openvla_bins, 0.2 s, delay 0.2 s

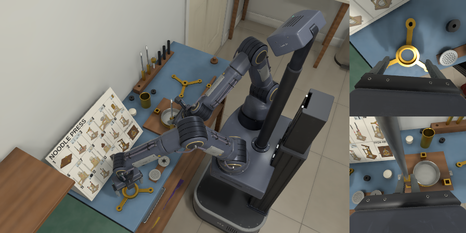R -16 19 1405, -57 19 80, 48 -71 51, 14. L -197 309 1295, 1 59 81, 85 -43 30, 100. Base. Camera 2077, -1 -59 -81

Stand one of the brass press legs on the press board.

128 130 130 128 128 128 1 128 128 128 128 128 128 232 128 128 128
